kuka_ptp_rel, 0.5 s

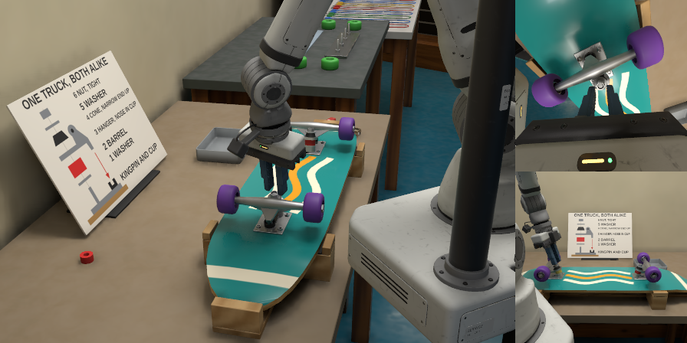R joints -58 18 135 -29 32 -39, 299 271 965, 20 -16 -97, 84 53 9, 18. Torso joints 553. Base. Camera -651 718 1489, 83 -36 -43, -41 -91 -3

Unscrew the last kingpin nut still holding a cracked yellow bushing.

PTP_REL {A1 -0.34, A2 0.90, A3 0.44, A4 -1.10, A5 -1.09, A6 37.99}
